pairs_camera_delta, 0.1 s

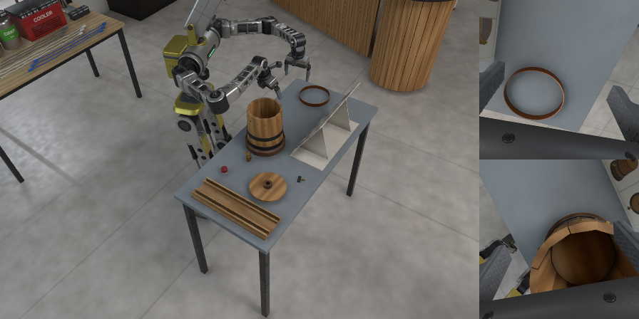R 159 -339 1961, 33 46 82, 62 55 -56, 110. L 303 -443 2089, 6 68 73, -85 -34 40, 110. Base. Camera 1499, -6 -68 -73

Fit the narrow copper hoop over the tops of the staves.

R: position x=+0 y=+0 z=+0 | L: position x=+0 y=+0 z=+1 rotation rx=+0.0 ry=-0.1 rz=+0.1 | base forward=+18 left=+0 turn_left=+6.7
